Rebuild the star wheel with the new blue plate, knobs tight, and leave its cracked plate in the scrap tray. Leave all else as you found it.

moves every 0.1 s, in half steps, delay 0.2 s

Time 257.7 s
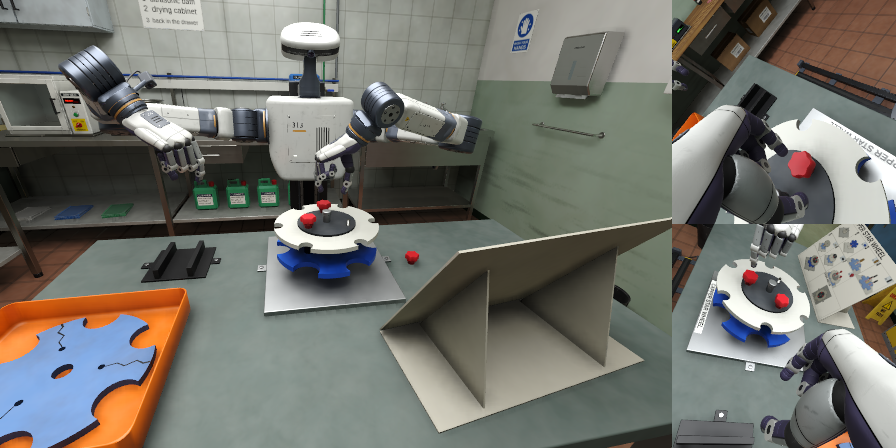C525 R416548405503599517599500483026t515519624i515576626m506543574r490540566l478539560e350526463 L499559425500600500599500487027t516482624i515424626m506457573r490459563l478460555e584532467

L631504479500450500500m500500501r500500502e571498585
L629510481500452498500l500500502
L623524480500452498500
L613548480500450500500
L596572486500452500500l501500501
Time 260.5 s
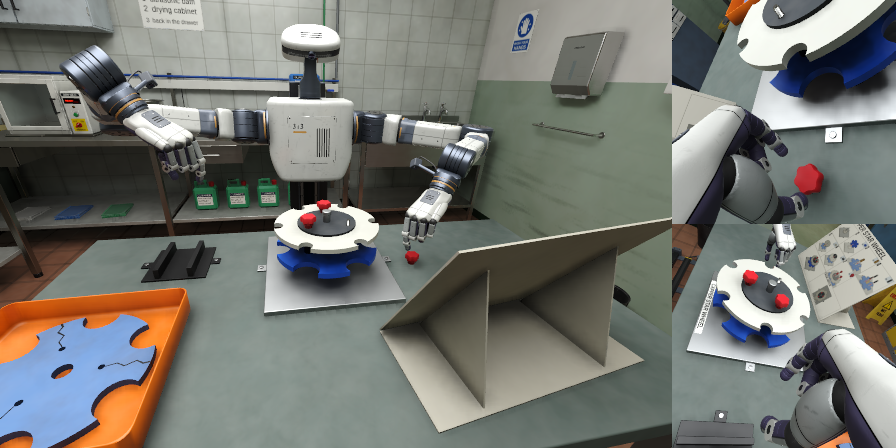C525 R417548405503599517599500483026t515519624i515576626m506543574r490540566l478539560e350526463 L548593418500600500576500564027t515482624i515424626m506457574r490460566l479461559e609544502

L500530500500518500500
hold
L500502502500502500500
hold
hold
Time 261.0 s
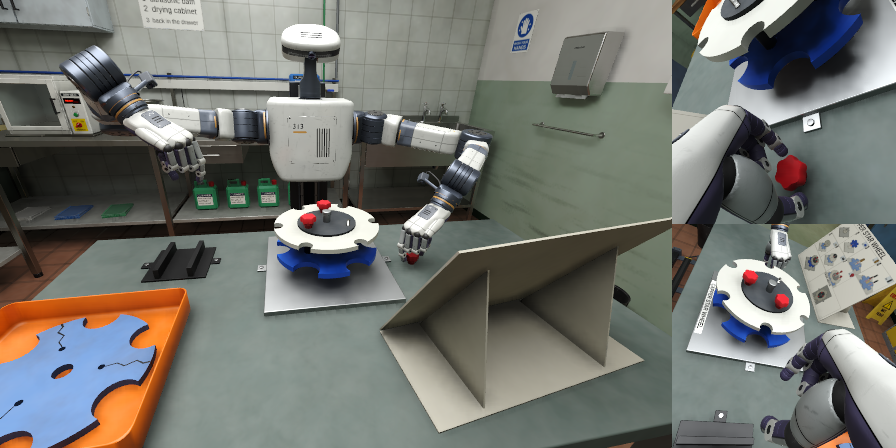C525 R417548405503599517599500483026t515519624i515576626m506543574r490540566l478539560e350526463 L548601418500600500586500551027t515482624i515424626m506457574r490460566l479461559e608546500

Lt500495500i500506500
hold
Lt500495500i500506500
Lt500496500i500506500
Lt500501500i500502500
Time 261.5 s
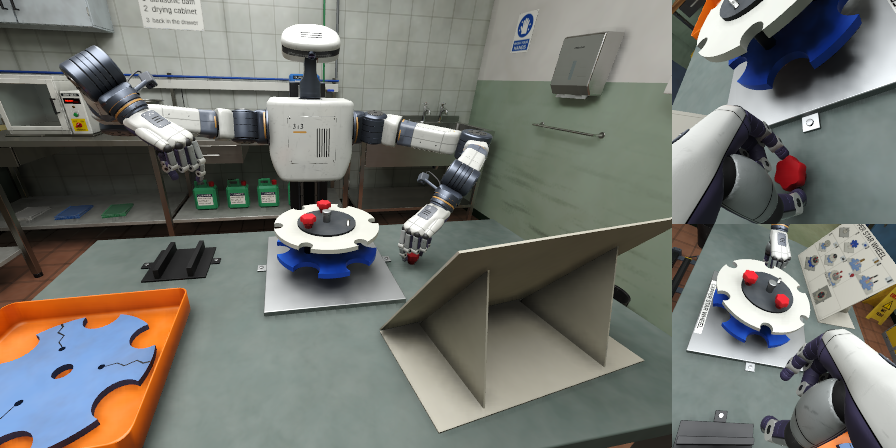C525 R417548405503599517599500483026t515519624i515576626m506543574r490540566l478539560e350526463 L548601418500600500586500551020t515478624i515429626m506457574r490460566l479461559e608547500

Lt500494499i501508498m500500499r500500499
Lt501487497i502514496m500500497r500500497l501499498
Lt501482495i502517495
L500494500i502515496m500500497r500500497l501500497
L500476500t502482496i502516496m500500497r500500497l500500498
L500454500500494500500m500500497r500500497l500500498
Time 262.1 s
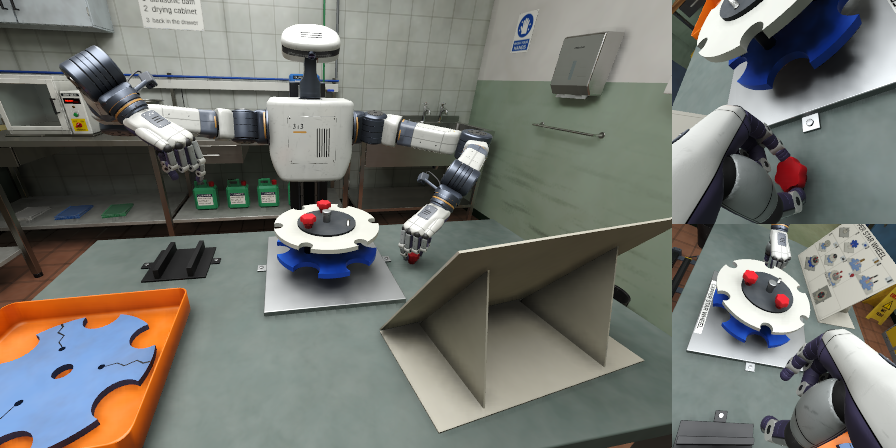C525 R417548405503599517599500483026t515519624i515576626m506543574r490540566l478539560e350526463 L548601418500600500586500551017t515476624i515432625m506456571r490460564l479460557e608546500

L500432500500478500500t502483496i502517495m500500497r500500497l500500498e508468513
L498414500500458500500
L492398499500442500500m500500497r500499497l500499498
L482388497500430500500
L465388492500424500500m500500497r500499498l500499498
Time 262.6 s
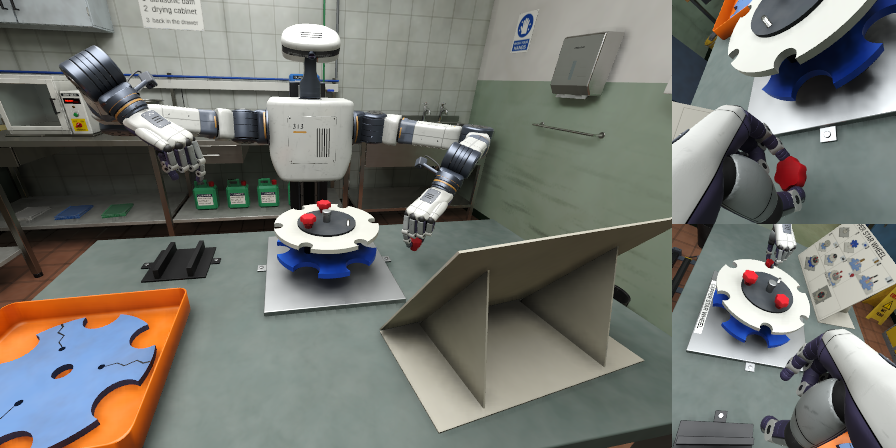C525 R417548405503599517599500483026t515519624i515576626m506543574r490540566l478539560e350526463 L547585418500600500575500567017t515476624i515432625m506456567r490460560l479461554e609539503

L443398487500422500500
L416420480502422500500m500499498r499499498l500499499e456440414
L398444477502422500500e435436392
L391472476500426500500e414442382
L394492478498430500500
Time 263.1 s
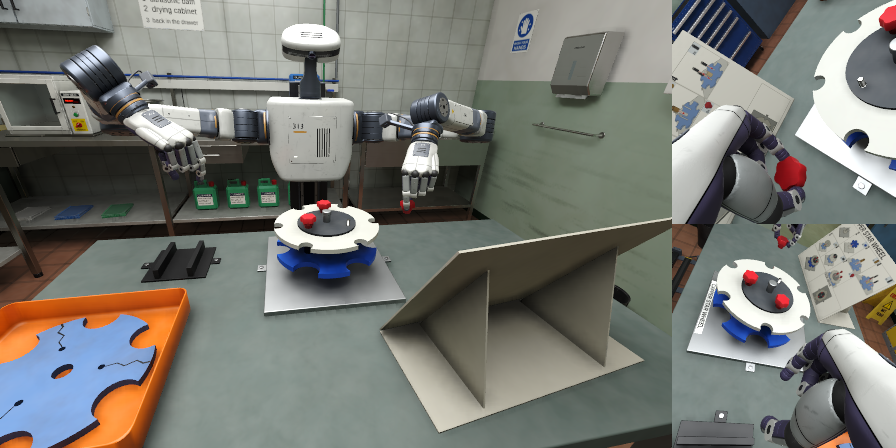C525 R417548405503599517599500483026t515519624i515576626m506543574r490540566l478539560e350526463 L534561415500600500518500598017t515476624i515432625m506456563r490458557l478459552e601526487

L402500480498436500500
L416502482500444500500
L431510487500452500500
L449518489500462500500
L470528495500476500500e456498472
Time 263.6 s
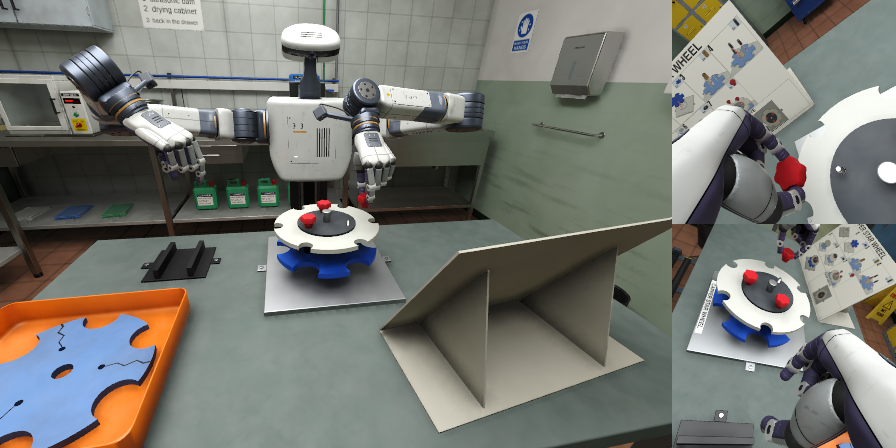C525 R417548405503598517599500483026t515519624i515576626m506543574r490540566l478539560e350526463 L510559410501600500464501593017t515476624i515432625m506455563r490458556l478459551e576517463

L490528498500488502500
L500518500500494502500
hold
hold
hold
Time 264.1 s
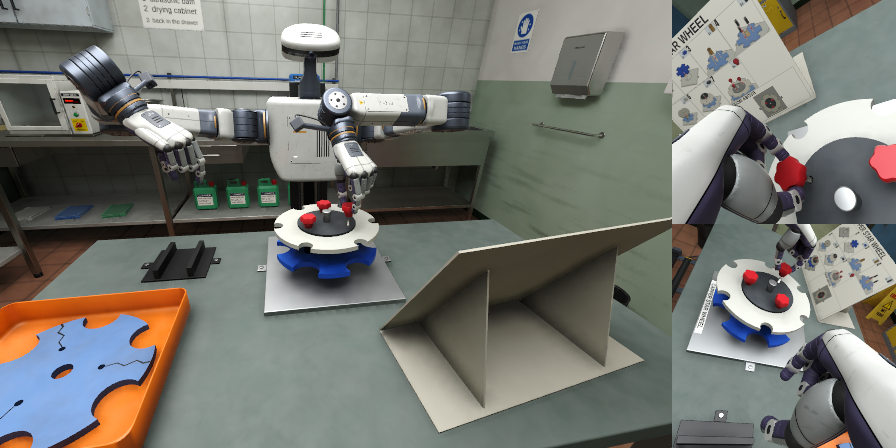C525 R417548405503599517599500483026t515519624i515576626m506543574r490540566l478539560e350526463 L505564409500600500449500586017t515476624i515432625m506455563r490458556l478459551e570518459

L500502500499500504500
L500504500499500508500
L500510500497500508500
L500516500
L502520500
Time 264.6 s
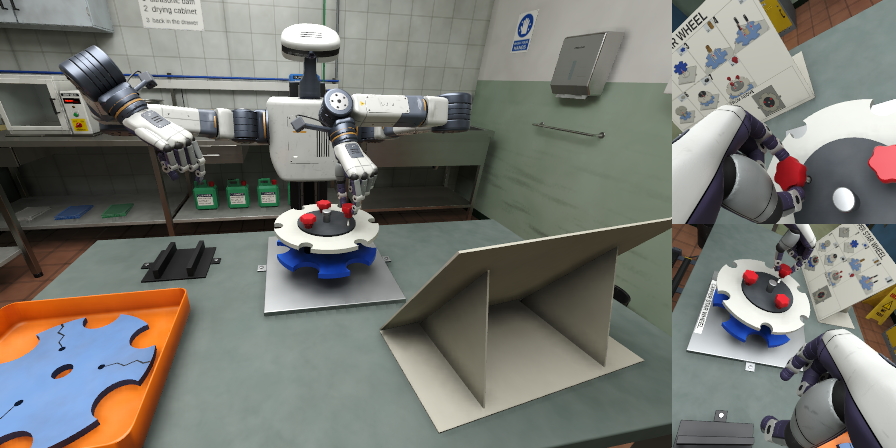C525 R417548405503599517599500483026t515519624i515576626m506543574r490540566l478539560e350526463 L504565409497600499449499586017t515476624i515432625m506455563r490458556l478459551e572519460

L500520500502508500500
L500514498502548500500
L500506498502592500500e572522544
L500502500500614502500
L500502500500614502500e566520552
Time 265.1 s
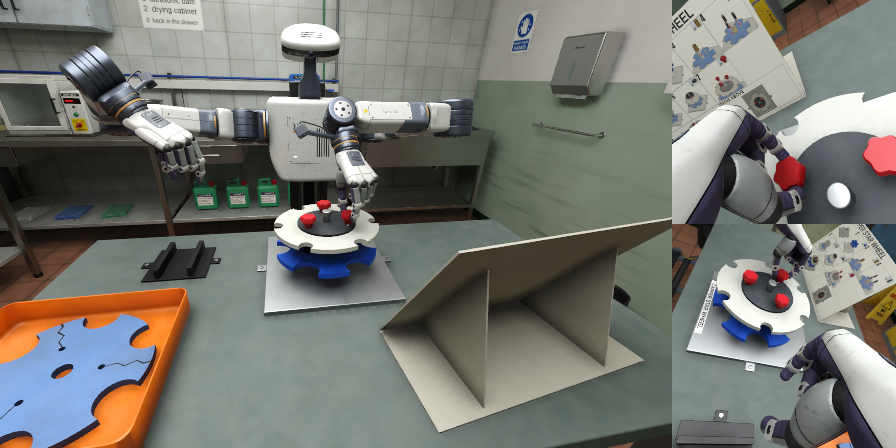C525 R417548405503598517599500483026t515519624i515576626m506543574r490540566l478539560e350526463 L504569409496600500468499595018t515476624i515432625m506455563r490458556l478459551e579523464

L498502500500606502500
L498502500500602500500
L500502502500598502500
L500502500500598502500
L500502500500598502500e480550476
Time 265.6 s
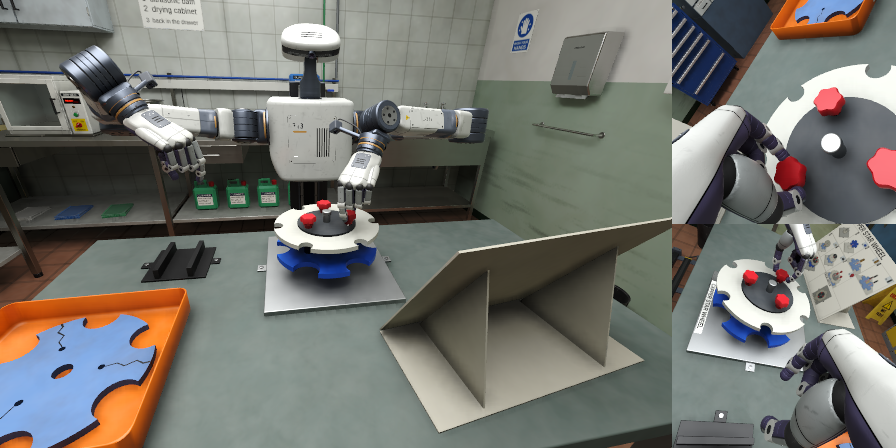C525 R417548405503599517599500483026t515519624i515576626m506543574r490540566l478539560e350526463 L504569409498600503557498582018t516476624i515432625m506455563r490458556l478459551e589530471

L500500500500576500500e474554471
L500502500500542500500
hold
L500500502
hold
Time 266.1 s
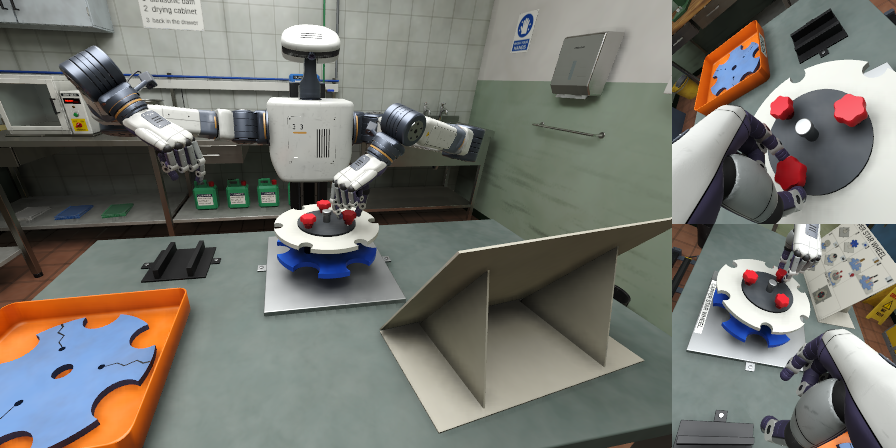C525 R417548405503598517599500483026t515519624i515576626m506543574r490540566l478539560e350527463 L504569409499600504594499535018t516476624i515432625m506455563r490458556l478459551e585539468

L502500500t499487497i502513497r500499500
L509500506496500499500t500496499i501504499
L518498513492498499500t500501500i500499500r500501500
L519498530492494499500t501504500i500498500r500501500
L517500543496490497500t500507500i500499499
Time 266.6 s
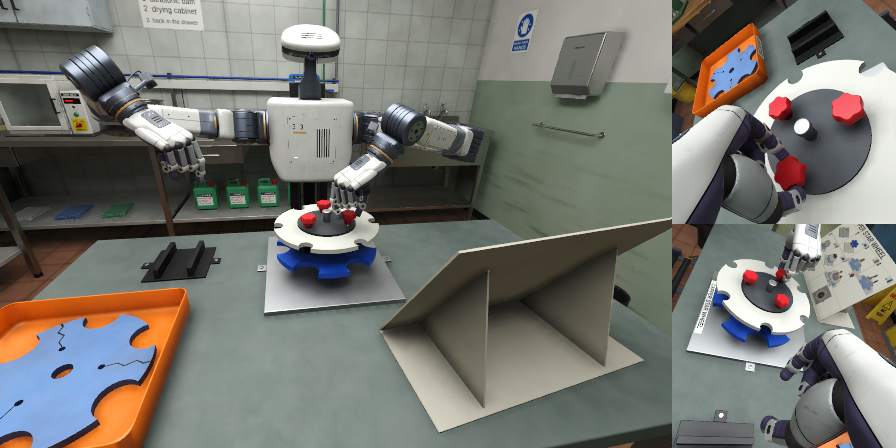C525 R416548405503598517599500483026t515519624i515576626m506543574r490540566l478539560e350527463 L505569409499600502594500535018t516475624i514429626m506455563r490457556l478458551e587539469

L523500542500488498500t500505500i502503499m500501505r500501502l500501501
L532500528500486500500t499503500i502506499m500502507r500501506l501502505
L540500503500484500500i501508500m500502507
L540502480500484500500i500508499m500500506
L533502459500484500500i499508499m500499504r500500502l500500502
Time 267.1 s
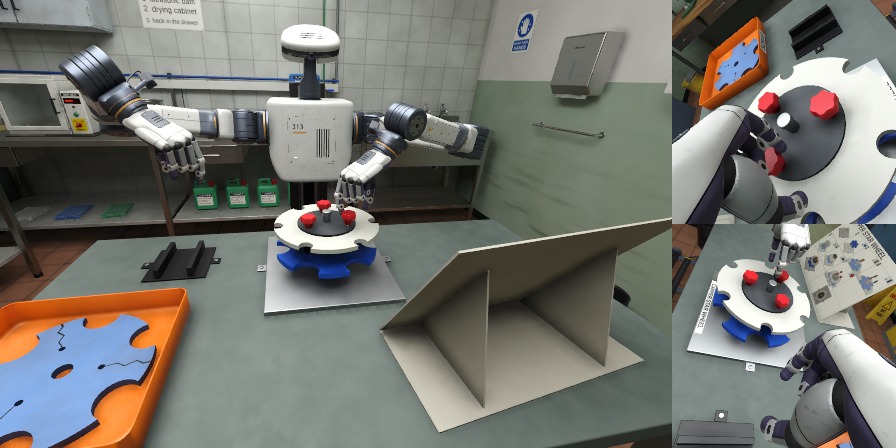C525 R416548405503599517599500483026t515519624i515576626m506543574r490540566l478539560e350527463 L510568417500600500590500543028t516481624i516420625m506457568r490460561l478460555e594539477

L519502444500482500500i497501500m500499503r500500502
L491504454500484500500i497494501r500500502l500500502
L470504473500484498500i497491501r500500502
L456502499500486498500i498490501r500500502l500500502
L452502520500486500500i499489501e491484490
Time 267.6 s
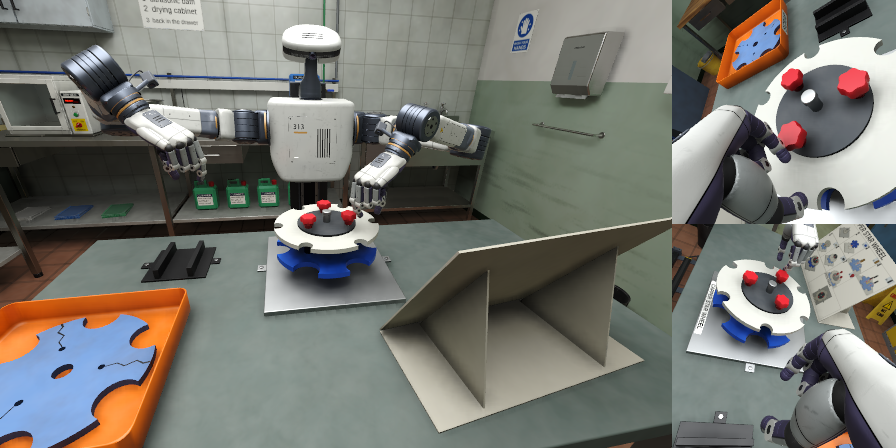C525 R417548405503598517599500483026t515519624i515576626m506543574r490540566l478539560e350527462 L514568409500600500584500554022t515482624i516434624m506457574r490460564l478461558e592538474

L457500541500488500500i500492501l501500501e500484500
L473498554500488500500
L498500548500486500500i502504501
L521500534500486500500i501507500
L537502510500486500500i501507500
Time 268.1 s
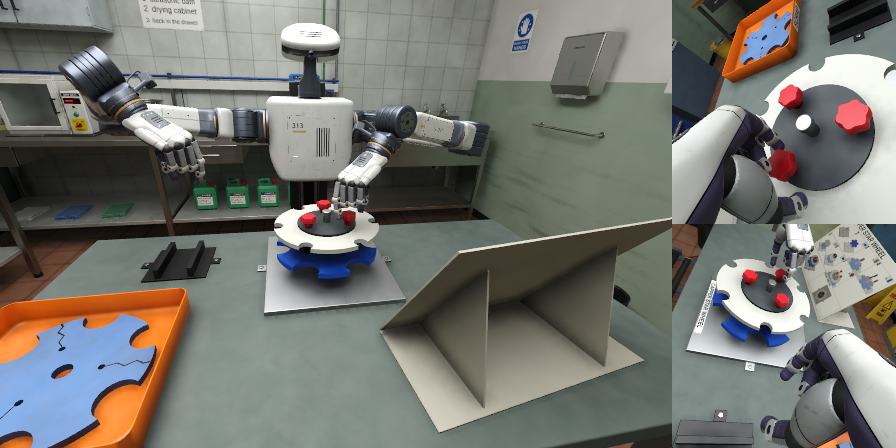C525 R416548405503599517599500483026t515519624i515576626m506543574r490540566l478539560e350526463 L505569415500600500577500564030t515482624i514417626m506457574r490459566l479461560e593536475

L542500491500486500500i500509499
L542502468500484500500i498509499
L534502451500482498500i497506499
L511504449500482500500i497496501
L480504462500484500500i496492501
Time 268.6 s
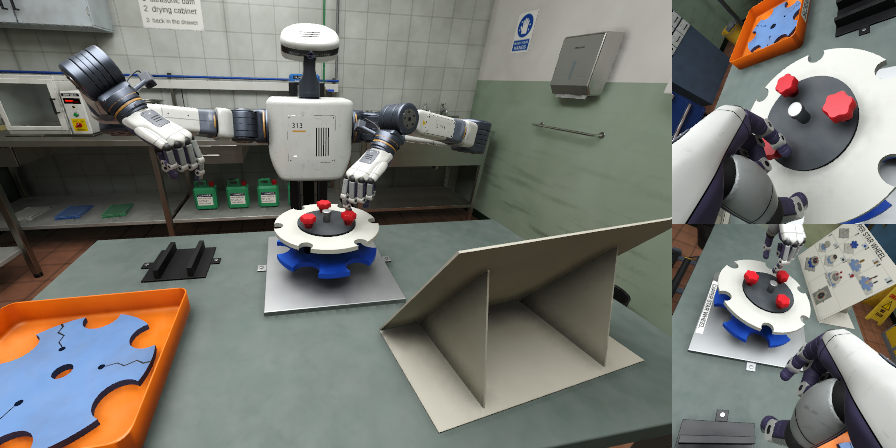C525 R416548406503599517599500483026t515519624i515576626m506543574r490540566l478539560e350526463 L513568416500600500569500572022t515482624i518434624m506457574r490459566l479461560e596536479

L458502485500486498500i496490501
L448500506500486498500i498490501
L447500528500486500500i499492500e483486481
L458500544500488500500e493486493
L484500546500488500500i501505500e507490507
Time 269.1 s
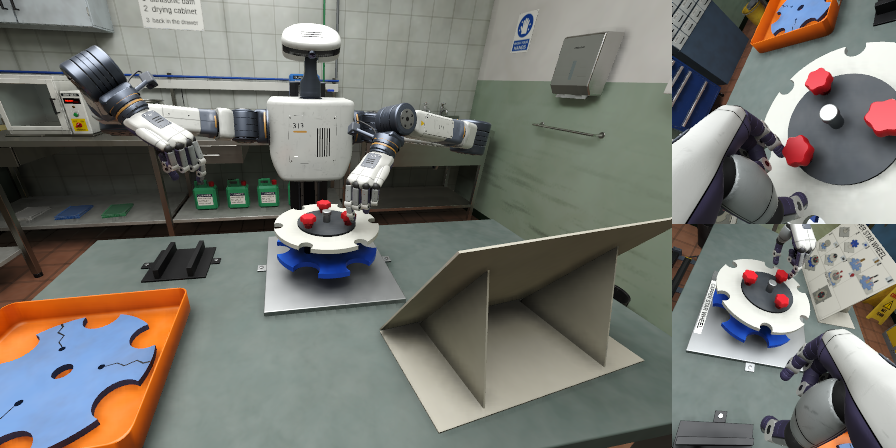C525 R417548404503598517599500483026t515519624i515576626m506543574r490540566l478539560e350526463 L507569411500600500559500581029t515482624i513419626m506457574r490459566l479461560e591534473

L510500540500488500500i502508500
L531500521500486500500i501509500
L544502503500484500500i500511500
L550502482500484498500i498511499
L547504461500482498500i496506499
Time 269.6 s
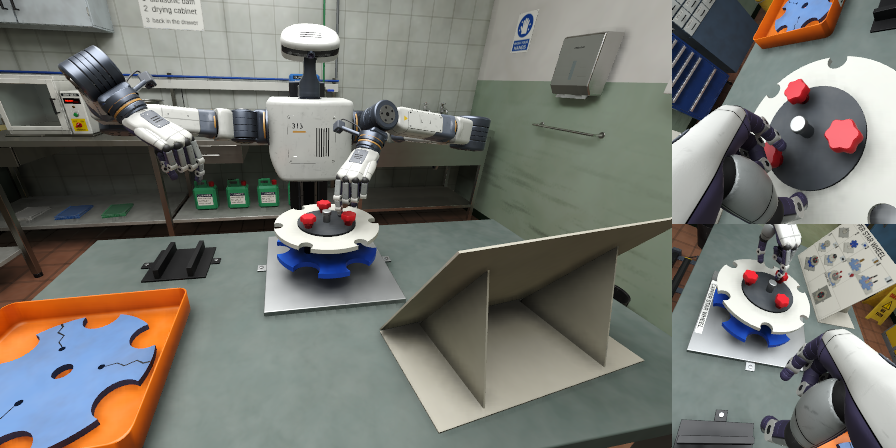C525 R416548405503599517599500483026t515519624i515576626m506543574r490540566l478539560e350526463 L505569420500600500551500586029t515482624i518420626m506457574r490459566l479461560e594533476

L522504453500482500500i497496500
L493504458500484500500i498493501
L464500476500486500500i498493501
L453498490500486500500i499493501
L459498501i500495500
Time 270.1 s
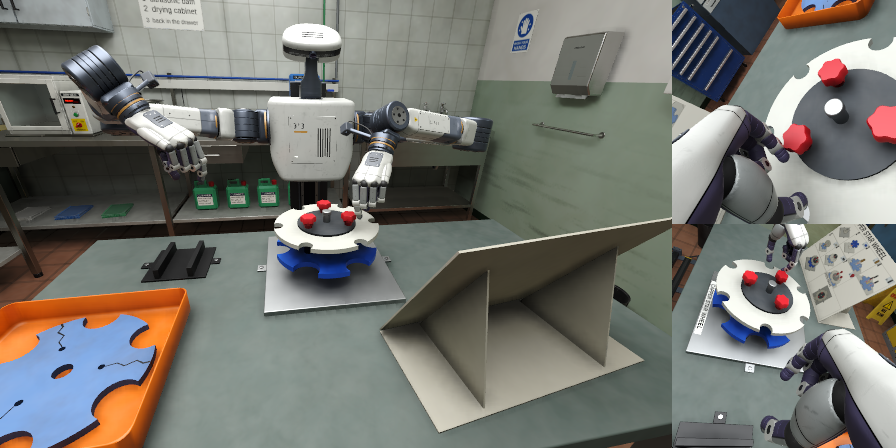C525 R417548405503598517599500483026t515519624i515576626m506543574r490540566l478539560e350526463 L511569412500600500538500592024t515482624i514430625m506457574r490459566l479461560e592533474

L477500504
Li501504500
Li502505500
Li502507500
L492500509i502508500
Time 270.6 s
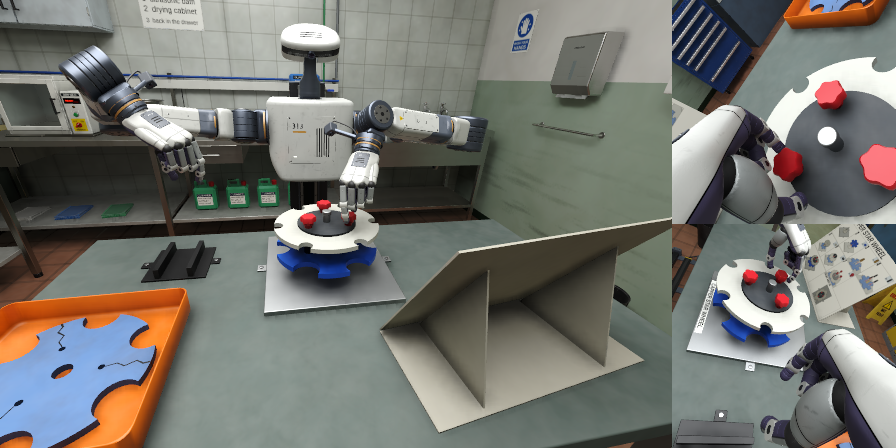C525 R417548405503598517599500483026t515519624i515576626m506543574r490540566l478539560e350526463 L505569411500600500533500594029t515482624i513419626m506457574r490459566l479461560e588533471

L478500523i501509499
L476500535i501510499e493492495
L487500542i502512499e503490505
L512500538i501513499
L534500526i500511499
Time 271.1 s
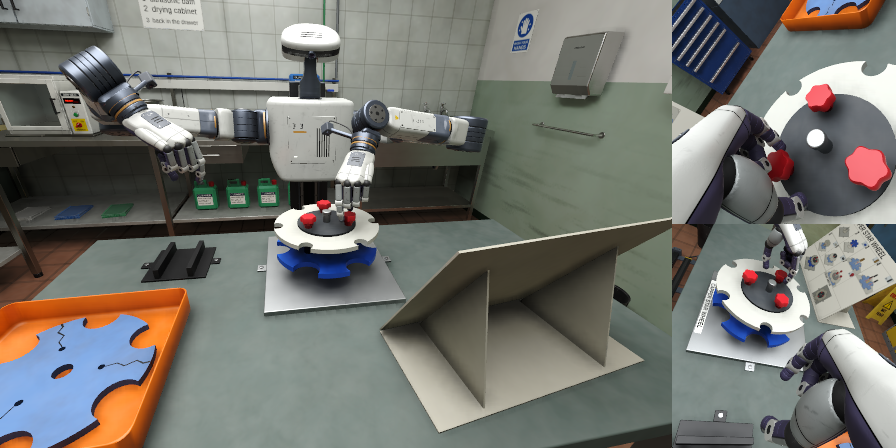C525 R416548404503598517599500483026t515519624i515576626m506543574r490540566l478539560e350526463 L502569415500600500534500594029t515482624i515420626m506457574r490459566l479461560e588532470

L548500504i499505499
L549500484i499500500
L537502470i499495501
L519504461i498491501
L496504461i498489501
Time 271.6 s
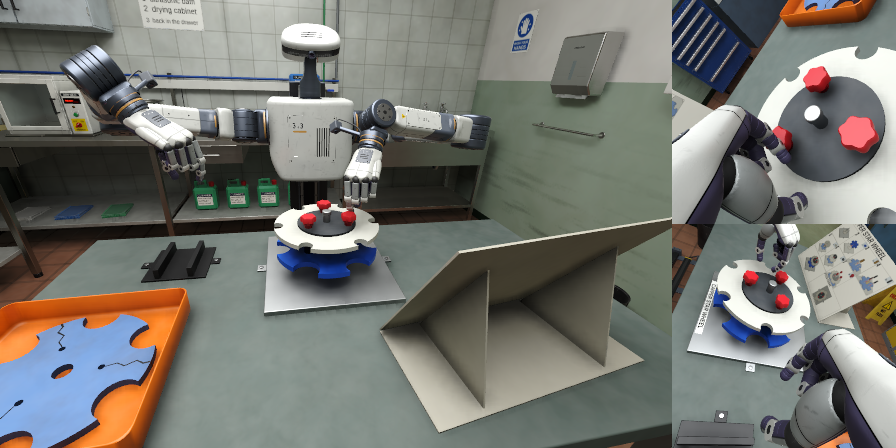C525 R417548405503599517599500483026t515519624i515576626m506543574r490540566l478539560e350526463 L510569418500600500534500594021t515482624i516436624m506457574r490459566l479461560e594533477

L473504467i498487502
L456502485i499487502
L444502507i500491501
L451500526i501498500
L471498538i502503500e493486495
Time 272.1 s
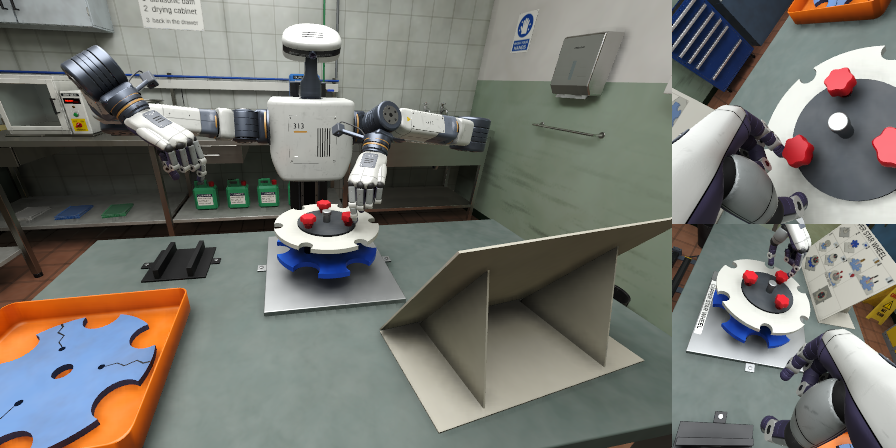C525 R417548405503598517599500483026t515519624i515576626m506543574r490540566l478539560e350526463 L507570411500600500533500594029t515482624i513419626m506457574r490459566l479461560e589533471

L498498538i502505500e509492510
L521500532500500500500i501506500e521498522
L520502524i500508499
L501502516i499509499
L483500493i499508499
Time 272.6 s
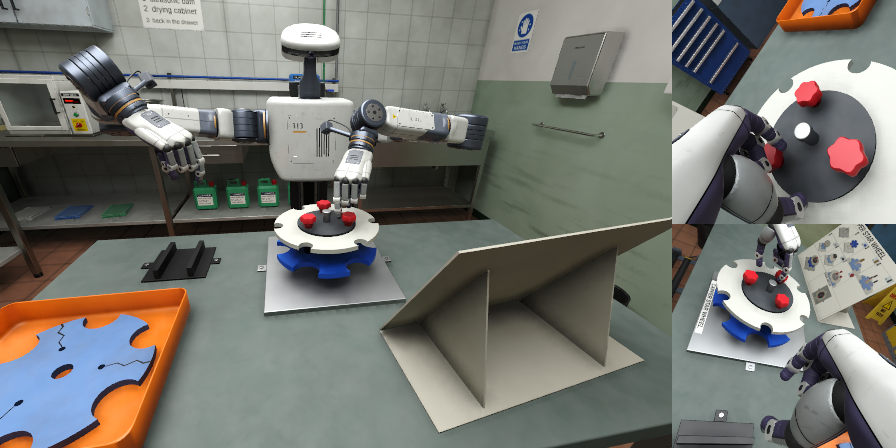C525 R416548405503598517599500483026t515519624i515576626m506543574r490540566l478539560e350526463 L503569420500600500534500594030t515482624i517418626m506457574r490459566l479461560e590532473

L470500461i499503500
L486500439i499499500
L516502440
L534500457500474500500
L526500480500428500500
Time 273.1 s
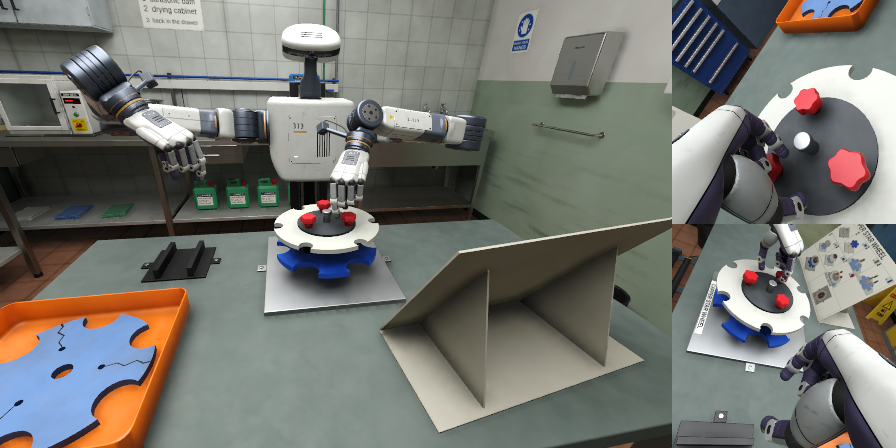C525 R416548405503598517599500483026t515519624i515576626m506543574r490540566l478539560e350526463 L500570413500600500534500594026t515482624i515426625m506457574r490459566l479461560e586532468

L507500495500392500500
L496500499498376498500
L494498499498374498500e402444445
L496500501500374498500e391400460
L502496500498398498500e408398479
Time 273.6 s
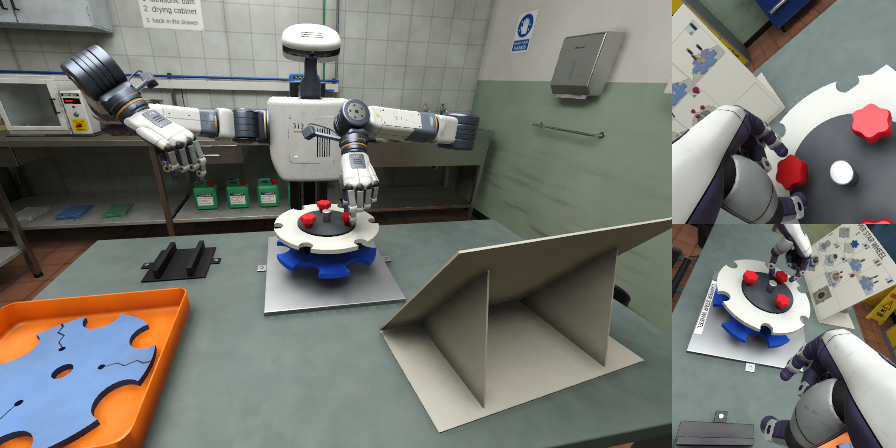C525 R417548405503599517599500483026t515519624i515576626m506543574r490540566l478539560e350526463 L504570409499600501461499592026t515482624i515425625m506457574r490459566l479461560e571527458

L502496502499444496500
hold
L502500500
hold
L500500500500496500500t500496500i500504500
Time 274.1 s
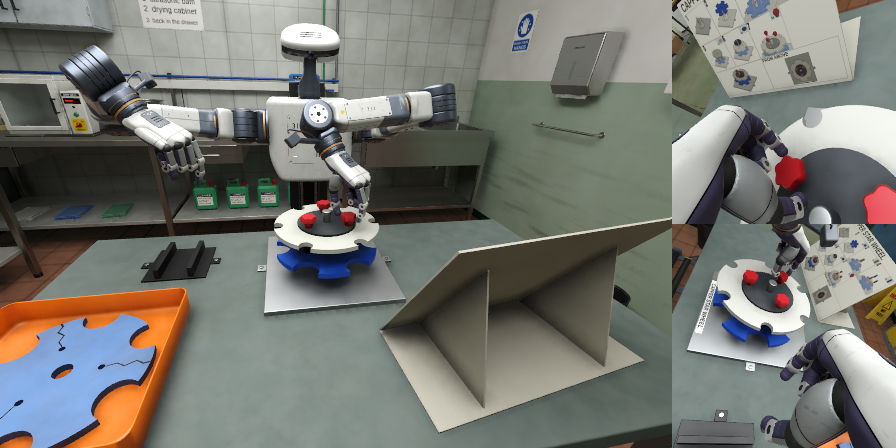C525 R417548405503599517599500483026t515519624i515576626m506543574r490540566l478539560e350526463 L504570409501600500417500556026t515482624i515425625m506457574r490459566l479461560e559514455

L498500500500474500500e476474500
L500500500500452502500i500504500e455452501
L500498500498460500500t500497500i500504500
L500500500500490500500t500497500
L500502500500540500500t500497500i500499500
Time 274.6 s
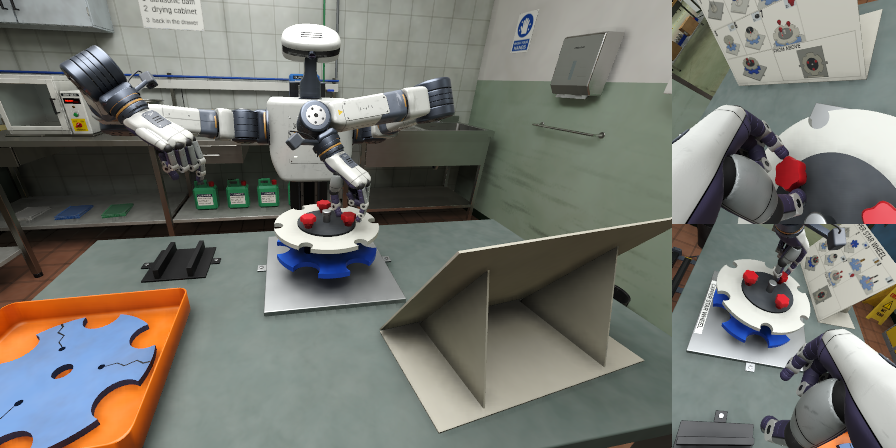C525 R417548405503599517599500483026t515519624i515576626m506543574r490540566l478539560e350526463 L504570409500600500407500538021t515478624i515429625m506457574r490459566l479461560e553508455

L502500500500584500500t500501500i500501500
L502500500500606500500t500495499i501507499m500500499r500500499l500500499
L502500500500610500500t501488497i502513497m500500497r500500497l500500497
L500500500500612502500t501483496i502516496m500500497
L500500500500614502500m500500497r500500497l501500497e595528552
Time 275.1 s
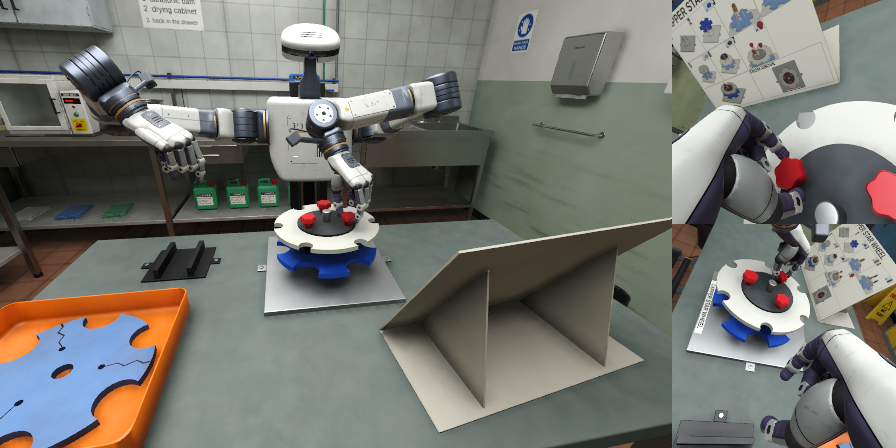C525 R417548405503599517599500483026t515519624i515576626m506543574r490540566l478539560e350526463 L504570409500600500439500579018t516477624i515431625m506457573r490459565l479461559e568509461

L500500500500612500500m500500497r500500497
L500500502500610500500i502516496m500500497l501499498
L500500500500606502500m500500497r500500497l500500498e555540536
L502500500500600502500m500500497l500500498
L502500500500594502500m500500497r500499497l500500498
